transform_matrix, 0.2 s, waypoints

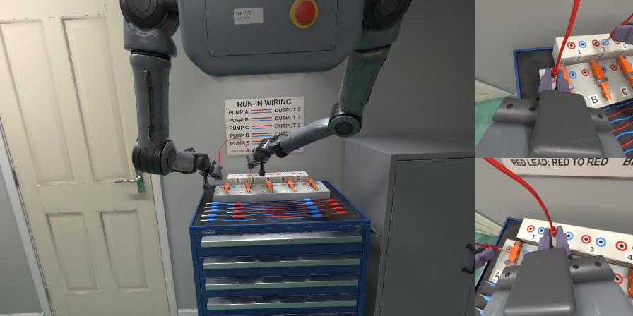R 640 19 137, 77 30 -56, 36 -93 0, 13. L 576 184 104, 77 -28 -58, -34 -94 0, 13. Base. Camera -547 59 463, 97 2 -23, 1 -100 -5
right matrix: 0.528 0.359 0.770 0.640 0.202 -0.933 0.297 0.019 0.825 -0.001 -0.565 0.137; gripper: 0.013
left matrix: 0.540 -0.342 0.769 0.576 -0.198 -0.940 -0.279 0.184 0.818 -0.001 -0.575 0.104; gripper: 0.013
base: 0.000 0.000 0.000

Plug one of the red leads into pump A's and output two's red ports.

right matrix: 0.533 0.359 0.766 0.655 0.207 -0.933 0.293 0.024 0.820 0.003 -0.572 0.133; gripper: 0.000
left matrix: 0.542 -0.341 0.768 0.581 -0.199 -0.940 -0.277 0.181 0.817 -0.003 -0.577 0.098; gripper: 0.000
